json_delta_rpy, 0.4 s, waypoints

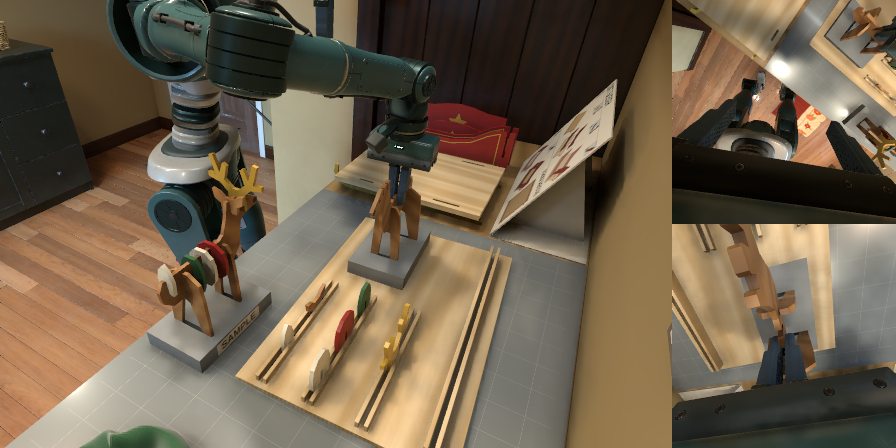R 437 -253 146, -1 0 -100, -93 37 1, 5. L 284 -51 374, 0 0 -100, 0 -100 0, 110. Base. Camera 373 -945 543, -5 83 -56, 100 8 2

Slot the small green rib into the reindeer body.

{"right": {"position": {"x": 0.1, "y": -0.3, "z": 3.7}, "rotation": {"roll": 0.4, "pitch": 0.2, "yaw": -0.5}, "grip": 0.18}, "left": {"position": {"x": 0.1, "y": -0.1, "z": 0.0}}, "base": {"forward": -0.1, "left": 0.1, "turn_left": 0.0}}
